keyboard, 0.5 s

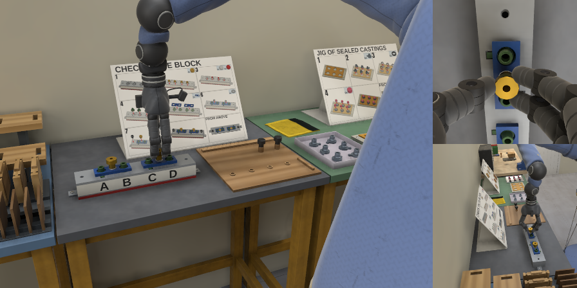R -157 428 968, 0 100 1, 30 1 -95, 14, tips 0 -20 177, 15 17 178, -15 16 178. Camera 520, 0 39 92, 100 0 0

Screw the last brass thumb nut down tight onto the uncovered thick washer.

> d1 e52 x14
